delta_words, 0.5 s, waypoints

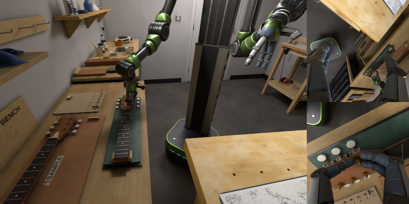R -133 507 743, -3 99 -13, -24 -14 -96, 11, tips 0 -15 130, 12 13 130, -12 14 131. L 397 208 573, -24 96 -17, -78 -29 -56, 126, tips 0 75 145, 12 -74 147, -12 -74 147. Base. Camera 557, -1 56 83, 100 2 0

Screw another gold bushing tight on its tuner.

R left 1 up 1 near 3 cw 6 close 11t500504499i500491500m500495500 L right 0 tipaway 0 B500500500
